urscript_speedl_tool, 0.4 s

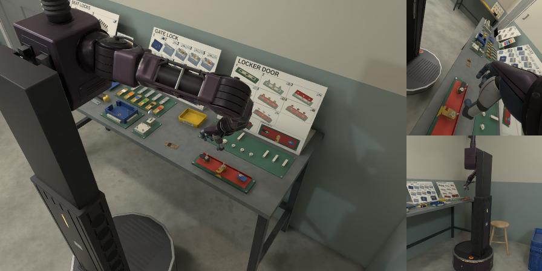R 33 851 856, 0 100 0, -71 0 70, 35, tips 13 7 93, 13 72 94, 6 37 63, -8 33 56, -18 33 51. Base. Camera 1803, 0 68 73, 100 0 0

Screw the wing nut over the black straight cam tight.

halt
